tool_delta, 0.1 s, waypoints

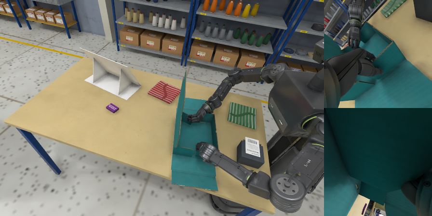R 234 861 739, -85 51 13, -16 0 -99, 0, tips 8 32 103, 16 44 106, 4 42 104, -10 42 101, -24 40 92. L 286 859 492, 1 100 0, -16 0 -99, 3, tips 13 -36 105, 17 -57 104, 3 -45 108, -11 -47 102, -24 -50 92. Base. Camera 906, 5 72 69, 100 -7 0

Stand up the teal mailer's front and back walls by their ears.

R504500504500500500500t506523490i501484493m499497499r500500500l499499499 L499499494500499499501t500501500i500500500m500499500r500499500l500500500 B500500500
